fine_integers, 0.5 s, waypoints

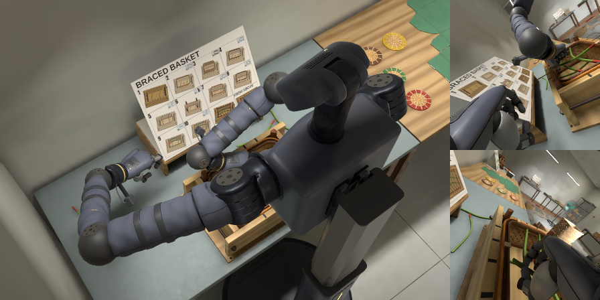R 315 12 893, -3 -22 -98, -39 -89 21, 0, tips 18 38 105, 19 52 108, 7 45 63, -10 43 56, -20 38 54. L 441 265 961, 6 -37 -93, -16 91 -37, 7, tips 17 -31 107, 18 -64 108, 6 -43 74, -10 -40 66, -22 -39 60. Base. Camera -335 554 2410, 42 -30 -86, -59 -81 0
31508,1189,89327,28619,-5929,178,0,1791,3799,10524,1950,5185,10768,672,4485,6289,-987,4308,5618,-2045,3803,5427,44126,26494,96126,-2578,30423,-5916,749,1734,-3089,10660,1778,-6356,10797,607,-4320,7403,-1019,-4005,6578,-2161,-3869,5972,0,0,0

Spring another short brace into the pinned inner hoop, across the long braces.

31225,1257,88449,28572,-5852,-687,0,2002,5424,9553,2257,3656,9653,673,4492,6291,-1003,4328,5575,-1985,3808,5446,44019,26459,96203,-2573,30409,-5916,788,1739,-3004,10641,1775,-6330,10786,575,-4357,7410,-1025,-4001,6568,-2135,-3863,5975,-19,0,0
